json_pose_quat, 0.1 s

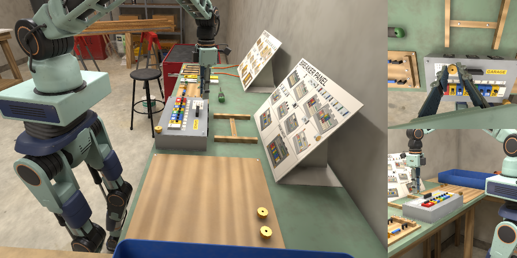R 444 280 122, 0 0 -100, 44 -90 1, 24. Base. Camera 580 -583 486, -17 83 -53, 98 21 1
{"arm": {"position": [0.444, 0.280, 0.122], "rotation": [0.003, 0.974, 0.226, 0.001], "gripper": 0.024}, "base": [0.000, 0.000, 0.000]}

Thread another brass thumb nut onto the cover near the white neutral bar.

{"arm": {"position": [0.439, 0.323, 0.121], "rotation": [-0.001, 0.902, 0.432, 0.005], "gripper": 0.014}}
